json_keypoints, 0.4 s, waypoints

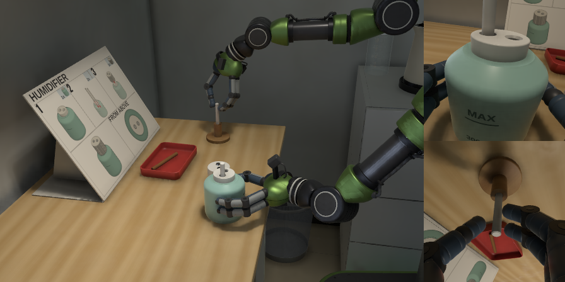R 537 -263 109, 27 23 -94, -83 55 -10, 18, tips 0 -18 145, 12 17 146, -12 17 146. L 508 123 55, 99 -4 -11, -4 -100 0, 82, tips 0 50 145, 12 -49 146, -12 -49 146. Base. Camera 475 941 589, 6 -89 -44, -100 -5 -4
{"right": {"points": [505.3, -291.4, 220.9, 553.0, -273.8, 110.6, 521.6, -253.1, 106.8], "thumb": [0.0, -17.8, 145.2], "index": [11.5, 16.7, 146.5], "middle": [-11.5, 17.4, 146.5]}, "left": {"points": [388.8, 127.2, 67.3, 506.2, 71.8, 54.7, 509.9, 173.8, 54.6], "thumb": [0.0, 50.4, 145.0], "index": [11.5, -48.8, 145.6], "middle": [-11.5, -48.9, 145.6]}, "base": [0.0, 0.0, 0.000]}

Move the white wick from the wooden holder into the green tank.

{"right": {"points": [505.1, -291.4, 221.0, 547.7, -270.4, 110.1, 526.4, -256.5, 107.5], "thumb": [0.0, -11.7, 145.2], "index": [11.5, 9.2, 146.6], "middle": [-11.5, 9.9, 146.6]}, "left": {"points": [388.7, 127.1, 67.6, 506.3, 79.1, 54.9, 509.5, 166.4, 54.9], "thumb": [0.0, 23.2, 142.9], "index": [11.5, -27.5, 143.3], "middle": [-11.5, -27.6, 143.4]}, "base": [0.1, -0.1, 0.000]}
